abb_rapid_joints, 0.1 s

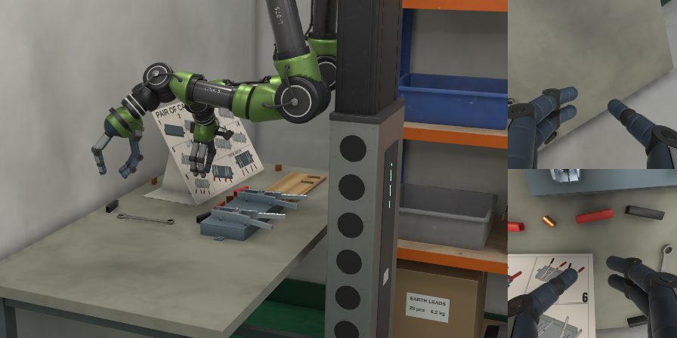R joints -30 -6 93 -35 -101 -63, 388 -116 913, 6 4 -100, -3 100 3, 33, tips 0 -26 146, 12 24 147, -12 25 146. L joints 2 -23 121 -38 -60 -119, 412 295 1021, 25 6 -97, 60 78 20, 34, tips 0 26 146, 12 -25 147, -12 -25 147. Torso joints 831. Base. Camera -620 1828 1549, 39 -88 -28, -92 -40 0
T_ROB_R: MoveAbsJ [-30.0,-6.4,92.9,-35.3,-101.4,-63.1], vmax, fine, tool0;
T_ROB_R: g_MoveTo 32.8;
T_ROB_R: Set_thumb [0.0,-25.6,145.6];
T_ROB_R: Set_index [11.5,24.0,146.5];
T_ROB_R: Set_middle [-11.5,24.7,146.0];
T_ROB_L: MoveAbsJ [1.6,-23.2,120.9,-37.6,-59.6,-118.6], vmax, fine, tool0;
T_ROB_L: g_MoveTo 34.0;
T_ROB_L: Set_thumb [0.0,26.2,145.8];
T_ROB_L: Set_index [11.5,-24.9,147.0];
T_ROB_L: Set_middle [-11.5,-24.9,146.5];
Set_torso [831.5];
Set_base [0.0,0.0,0.0];

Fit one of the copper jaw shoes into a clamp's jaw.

T_ROB_R: MoveAbsJ [-20.3,-10.4,96.7,-35.5,-101.0,-61.8], vmax, fine, tool0;
T_ROB_R: g_MoveTo 32.7;
T_ROB_R: Set_thumb [0.0,-26.1,145.6];
T_ROB_R: Set_index [11.5,23.5,146.0];
T_ROB_R: Set_middle [-11.5,24.5,146.1];
T_ROB_L: MoveAbsJ [1.5,-23.2,120.9,-37.6,-59.6,-118.5], vmax, fine, tool0;
T_ROB_L: g_MoveTo 34.2;
T_ROB_L: Set_thumb [0.0,26.5,145.7];
T_ROB_L: Set_index [11.5,-24.6,147.0];
T_ROB_L: Set_middle [-11.5,-25.6,146.9];
Set_base [0.0,0.1,0.0];
